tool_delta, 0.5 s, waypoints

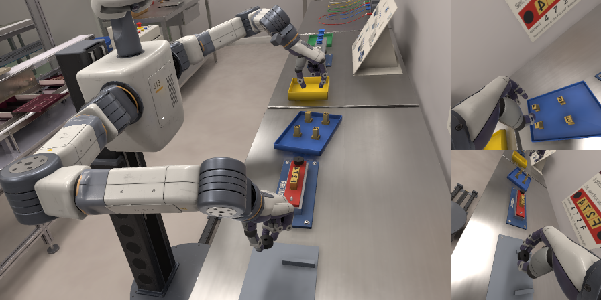R 2 512 524, 0 100 -1, 61 1 79, 21, tips 15 28 124, 24 62 125, 6 64 125, -10 41 58, -22 41 52. L 208 451 1104, 0 100 0, -96 0 27, 22, tips 15 -21 124, 15 -73 125, 6 -43 74, -10 -40 66, -21 -39 60. Base. Camera 612, -7 51 86, 99 14 0

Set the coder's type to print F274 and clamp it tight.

R532611500500500467485t502513497i499494498m499495498r500501498l500500499 L500500500500500500499t500501500i500500500m500500500r500500500l499500499 B500500500
